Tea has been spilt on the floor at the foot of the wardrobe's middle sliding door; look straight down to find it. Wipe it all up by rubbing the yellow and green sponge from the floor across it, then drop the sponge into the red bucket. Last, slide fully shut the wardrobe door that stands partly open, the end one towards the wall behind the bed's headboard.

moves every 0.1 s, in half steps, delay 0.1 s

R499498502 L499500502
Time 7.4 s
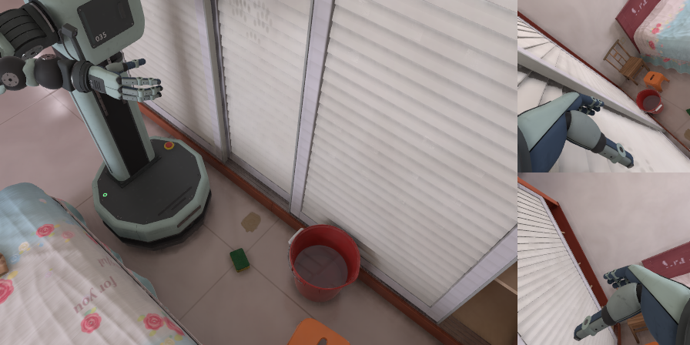C555 R445646417588516545547484413080t513490603i518589604m503590605r489590602e323642403 L494663524500600500426499567081t513510603i518411604m503411605r489410602e423591520

R499500502 L499502502
R499504504e502506499 L499506502e502506499
R501512504e502512499 L501512504e502514499
R501518502e502520499 L501520504e502522499
R501524502e500526500 L499526502e500526500
R499530502e500532500 L499530502e500532500
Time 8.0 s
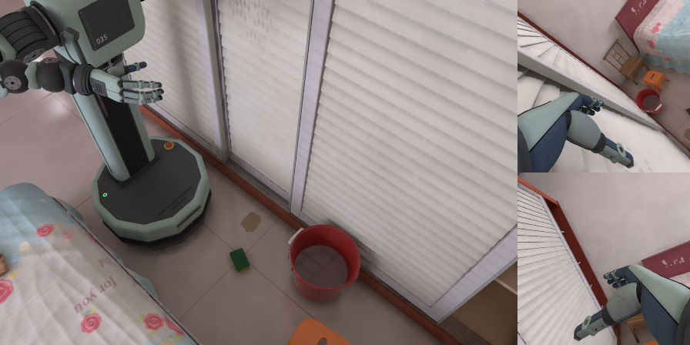C555 R445649417588516545547484413080t513490603i518589604m503590605r489590602e324646403 L495667524499600501426499567081t513510603i518411604m503411605r489410602e423595520

R499536502e500536500 L499536502e500538500
R499542504e502540499 L499542502e502540499
R499546504e501542498 L501548504e506540498
R499546502e501544498 L501548504e508540498
R501540502e502540499 L501540502e502540499
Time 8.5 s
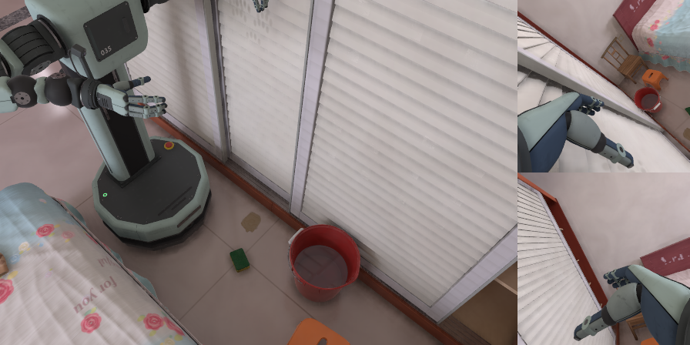C555 R445661417588516545547484413080t513490603i518589604m503590605r489590602e323658402 L494679524499600501426499567081t513510603i518411604m503411605r489410602e424606520

R501540502e502540499 L499540502e500540500
R499538502e502540499 L499540504e500540500
R499538502e500540500 L499538504e502540499
R499538504e500538500 L499538502e501540498
R499538504e502538499 L501538502e499540498
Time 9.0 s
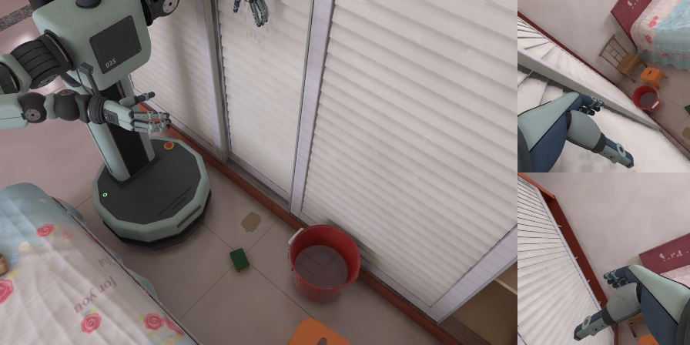C555 R445672417588516545547484413080t513490603i518589604m503590605r489590602e323669402 L494690524499600500426499567081t513510603i518411604m503411605r489410602e424617520

R499538502e502540499 L501540502e500540500
R501536502e502538499 L499538502e500540500
R501540502e502538499 L499540502e502540499
R499540502e502540499 L499540502e502540499
R499536502e500540500 L499538502e502540499
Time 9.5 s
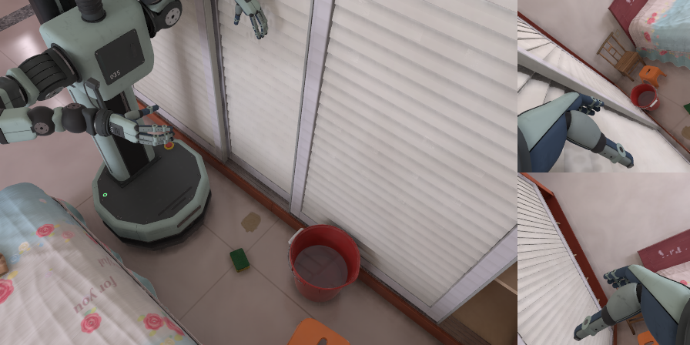C555 R445684417588516545547484413080t513490603i518589604m503590605r489590602e324680402 L494701524500600500426499567081t513510603i518411604m503411605r489410602e424628520

R499536504e502538499 L499538504e502540499
R499538502e502538499 L501538504e502540499
R501538502e502538499 L501538502e500540500
R501536502e502538499 L501538502e500540500
R499540502e502540499 L499540502e502540499
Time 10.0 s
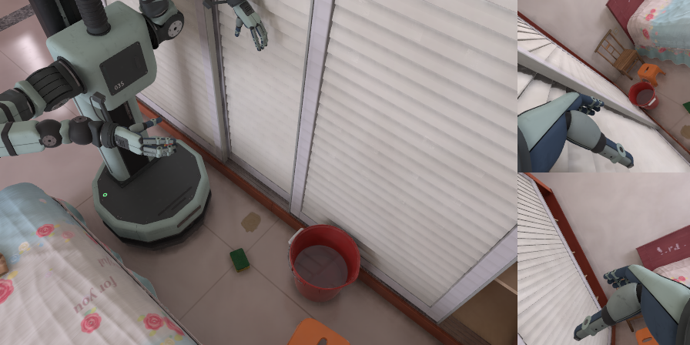C555 R445694417588516545547484413080t513490603i518589604m503590605r489590602e324691402 L494712524499600500426499567081t513510603i518411604m503411605r489410602e424639520

R499540502e500540500 L499542502e502540499
R499538502e502540499 L499540502e502540499
R501538502e502538499 L501538502e500540500
R501538502e502538499 L501536502e500540500
R499536504e502538499 L499536502e500540500
